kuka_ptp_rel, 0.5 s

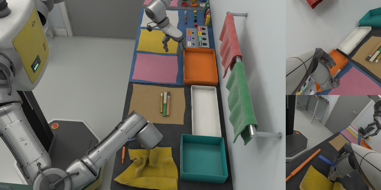R joints 41 52 -48 105 93 -68 -52, 559 -185 35, 0 0 -100, -16 99 0, 0, tips 18 40 122, 19 64 123, 7 48 70, -11 45 62. L joints 72 69 -80 91 -105 42 -150, 679 271 153, 0 0 -100, -96 28 0, 44, tips 14 -20 134, 25 -81 135, 6 -81 135, -11 -82 131. Torso joints 704. Base. Camera 608 -766 1036, -5 64 -77, 100 7 0

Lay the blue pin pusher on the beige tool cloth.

R: PTP_REL {A1 0.11, A2 -0.32, A3 0.23, A4 1.67, A5 -2.65, A6 1.93, A7 6.67}
R: GRIP(0.3)
